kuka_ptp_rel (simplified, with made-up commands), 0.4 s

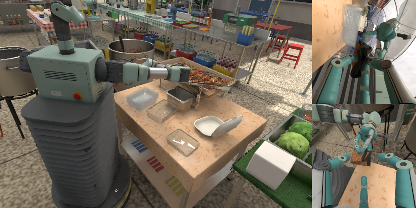R joints 72 66 -86 119 -73 40 -100, 436 -143 852, 16 83 -54, 57 -53 -63, 76, tips 0 -46 147, 40 23 146, -40 23 147. L joints 58 11 -76 45 -61 114 -99, 446 -60 812, -60 -80 8, 61 -38 69, 7, tips 0 9 146, 17 -11 147, -6 -1 147. Torso joints 252. Camera -740 -488 1449, 82 7 -56, 12 -99 5

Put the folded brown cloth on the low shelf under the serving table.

R: PTP_REL {A1 -2.91, A2 -1.32, A3 5.12, A4 -5.67, A5 7.20, A6 10.48, A7 -26.00}
R: GRIP(76.0)
L: PTP_REL {A1 0.51, A2 -0.69, A3 0.01, A4 -0.15, A5 -0.23, A6 2.09, A7 -2.15}
L: GRIP(0.0)
